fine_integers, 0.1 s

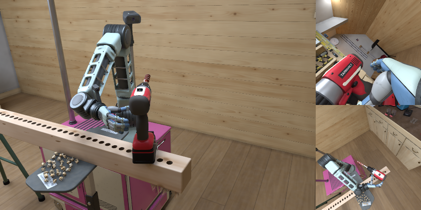R 616 -515 1088, 89 46 0, 46 -89 -1, 81, tips 13 -19 99, 18 98 99, 3 98 101, -11 98 98, -24 95 81. Camera 1095 -1138 1446, -47 79 -39, 87 50 -4
61555,-51458,108784,-19567,-4650,-19477,8060,1274,-1875,9927,1771,9790,9934,317,9778,10083,-1063,9789,9765,-2370,9505,8054

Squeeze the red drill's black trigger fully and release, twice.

63796,-50342,108649,-19559,-4662,-19456,8060,1269,-1684,9972,1771,9290,10233,317,9478,10183,-1063,9649,9863,-2402,9367,8214
